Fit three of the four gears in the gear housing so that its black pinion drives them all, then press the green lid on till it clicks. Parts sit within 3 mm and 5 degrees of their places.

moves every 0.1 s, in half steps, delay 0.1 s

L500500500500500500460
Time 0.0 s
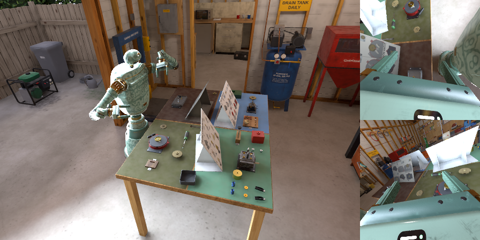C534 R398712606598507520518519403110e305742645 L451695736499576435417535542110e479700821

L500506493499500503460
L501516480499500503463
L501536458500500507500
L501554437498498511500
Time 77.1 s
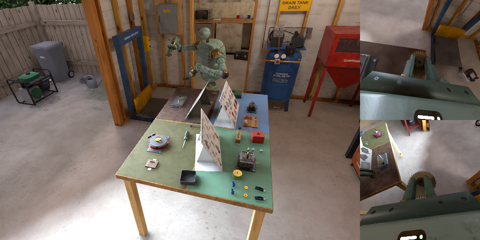C534 R454700931458557430414500552021e490713999 L502743838429564529538500592026e609724799

B511472473
B508479480
B505486487
hold
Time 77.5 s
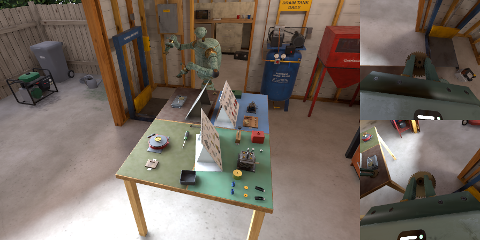C534 R445700955451557434420500559021e489713999 L484743857432564536546500589026e585724810

hold
L504498496500500500500
hold
hold
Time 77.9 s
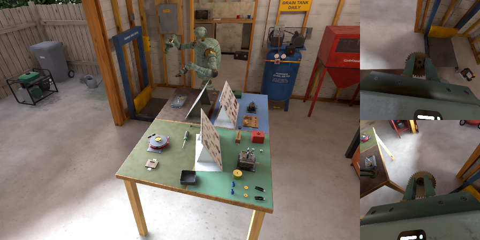C534 R445700956451557434420500560021e489713999 L483743858432564536547500588026e585724810

hold
hold
L502502481500494500500
L503506461500486500500
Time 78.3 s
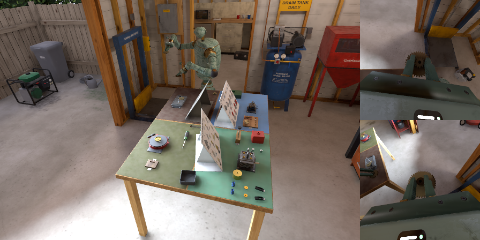C534 R444700956451557434420500560021e489713999 L483743858432564536547500588026e585724810

L503512431500476500500
L505516403500468500500
L506518392500464500500
L506520387498462501500
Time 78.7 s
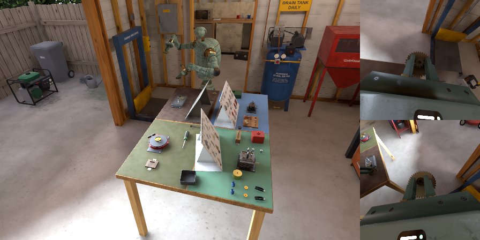C534 R445700956451557434420500560021e489713999 L484746840426564522528499596026e595717808

L506520387498460501500
L507520385497460499500
L508518386497460499500
L508520386500460500500
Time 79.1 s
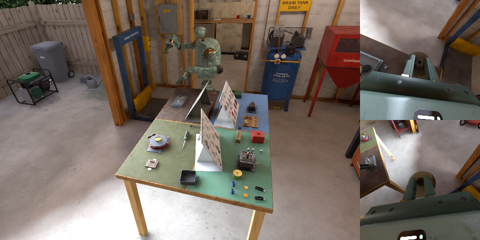C534 R445700956451557434420500560021e489713999 L485750816423564500500500600026e600712808

L508520384500460500500
L509518388498462501500
L509516397497464499500
L509516411499468498500
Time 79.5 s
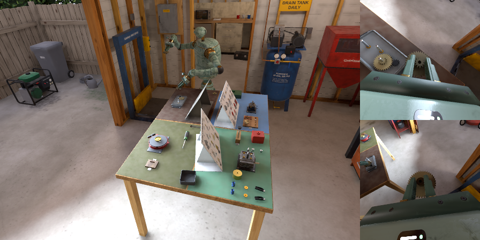C534 R444700956451557434420500560021e489713999 L487754794426564481475499597026e600715808

L507510443500478500500
L503504471498488501500
L501500488
L501500497
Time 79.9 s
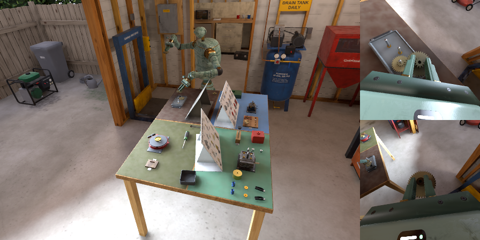C534 R445700956451557434420500560021e489713999 L488757780430564468459500591026e598719809

hold
hold
hold
L498498487
L494498470
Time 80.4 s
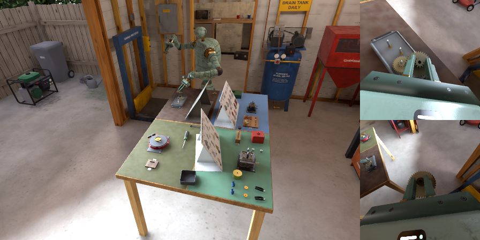C534 R445700956451557434420500560021e489713999 L488757779430564468458500591026e597719809

L489500447503500501500
L488500428
L489498425
L490500436
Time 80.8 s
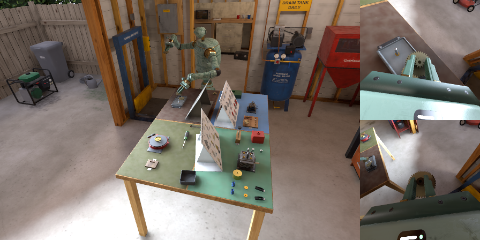C534 R444700956451557434420500560021e489713999 L485757767430565469459499591026e593720809

L493508459
L498516483
L500518496
L502516499
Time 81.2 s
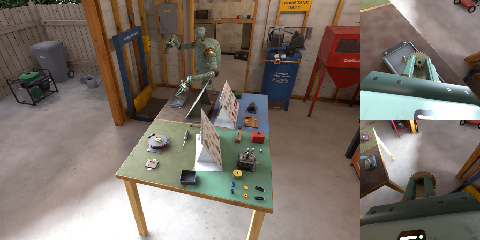C534 R444700956451557434420500560021e489713999 L484760760430564469459499591026e587724810

L503512501
L503510501
hold
hold
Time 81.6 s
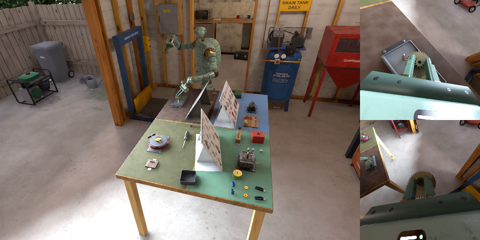C534 R444700956451557434420500560021e489713999 L484762760430564469459499591026e587725810

hold
L501512502
L501524502
L502528499
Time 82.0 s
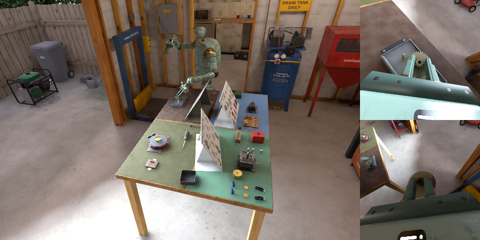C534 R444700956451557434420500560021e489713999 L484765760430564469458499591026e587726811

L502526499
L501522502
L501518502
L502510499
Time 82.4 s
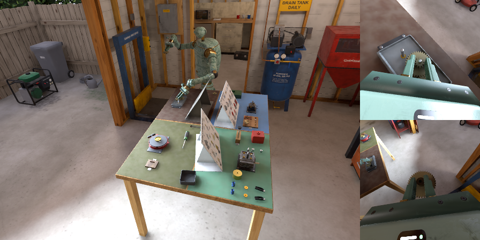C534 R445700956451557434420500560021e489713999 L484770760430564469458499591026e586728812

hold
hold
hold
L503506501502502499512
hold
